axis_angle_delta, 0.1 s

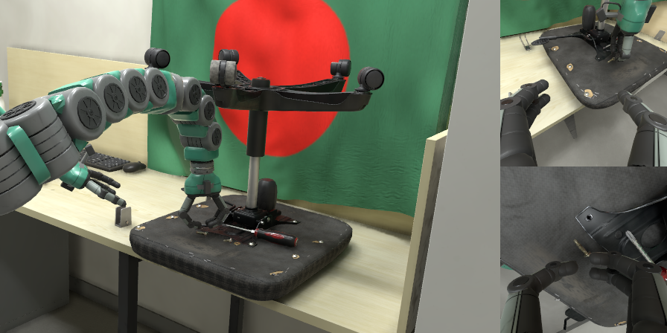R 763 -353 91, 0 -9 -100, 70 -71 7, 13, tips 0 -16 129, 12 15 130, -12 15 130. L 698 -128 155, 61 -61 -50, -71 -71 0, 101, tips 0 60 146, 12 -58 147, -12 -58 147. Camera -406 -931 591, 90 36 -25, 39 -92 7

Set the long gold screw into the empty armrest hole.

right position: 0.0 0.1 -0.2; rotation: 0.11 0.83 -0.55 0.9; gripper: 1.4; thumb: 0.0 -0.1 -0.1; index: 0.0 0.0 0.0; middle: 0.0 0.0 0.0
left position: 0.0 0.0 0.0; gripper: 10.1; thumb: 0.0 0.0 0.0; index: 0.0 0.0 0.0; middle: 0.0 0.0 0.0
